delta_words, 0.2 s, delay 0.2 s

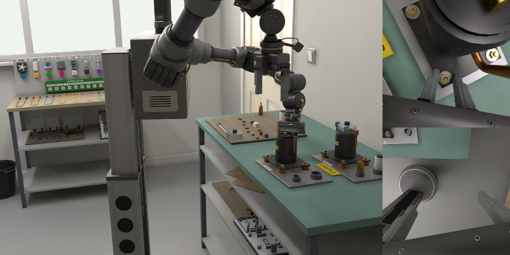R 228 274 1290, 0 100 0, 47 0 -88, 110. L 392 617 1757, -13 94 -32, -93 0 38, 26. Base. Camera 666, -1 28 96, 100 3 0

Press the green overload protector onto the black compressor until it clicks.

R right 0 L up 20 away 2 tipaway 0 B500500500
